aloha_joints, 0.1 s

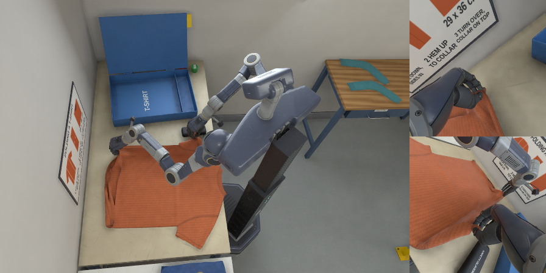R joints 24 79 -116 106 59 -33 18, 346 49 936, 0 -1 -100, 21 98 -1, 0, tips 17 46 121, 22 62 125, 4 60 125, -12 57 122, -27 59 109. L joints 39 35 -40 66 -6 -67 53, 586 405 873, 4 -2 -100, -63 -78 -1, 1, tips 16 -44 122, 22 -59 125, 4 -60 125, -12 -55 122, -28 -57 109. Torso joints 677. Base. Camera -293 788 2462, 33 -43 -84, -68 -72 10
[0.686, 0.606, -0.693, 1.152, -0.102, -1.174, 0.924, 0.01, 0.016, -0.044, 0.122, 0.022, -0.059, 0.125, 0.004, -0.060, 0.125, -0.012, -0.055, 0.122, -0.028, -0.057, 0.109, 0.416, 1.381, -2.031, 1.848, 1.034, -0.572, 0.317, 0.00, 0.017, 0.046, 0.121, 0.022, 0.062, 0.125, 0.004, 0.060, 0.125, -0.012, 0.057, 0.122, -0.027, 0.059, 0.109, 0.677, 0.000, 0.000, 0.000]

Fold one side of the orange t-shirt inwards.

[0.739, 0.573, -0.684, 1.210, -0.083, -1.169, 0.879, 0.00, 0.018, -0.066, 0.111, 0.021, -0.044, 0.119, 0.004, -0.052, 0.122, -0.012, -0.056, 0.122, -0.028, -0.057, 0.109, 0.367, 1.342, -2.003, 1.883, 0.914, -0.650, 0.439, 0.00, 0.018, 0.064, 0.111, 0.021, 0.046, 0.119, 0.005, 0.054, 0.122, -0.012, 0.057, 0.122, -0.027, 0.059, 0.109, 0.677, 0.000, 0.000, -0.001]
